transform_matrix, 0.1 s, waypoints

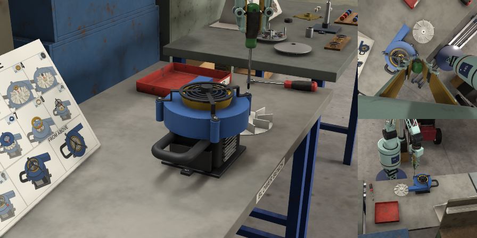R 619 -79 326, 0 0 -100, -100 -6 0, 30. Base. Camera 817 1106 603, -3 -92 -40, -100 3 0
matrix: 0.062 -0.998 -0.001 0.619 -0.998 -0.062 -0.001 -0.079 0.001 0.001 -1.000 0.326; gripper: 0.030
base: 0.000 0.000 0.000

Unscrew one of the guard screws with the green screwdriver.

matrix: -0.149 -0.989 -0.001 0.619 -0.989 0.149 0.000 -0.080 0.000 0.001 -1.000 0.324; gripper: 0.000
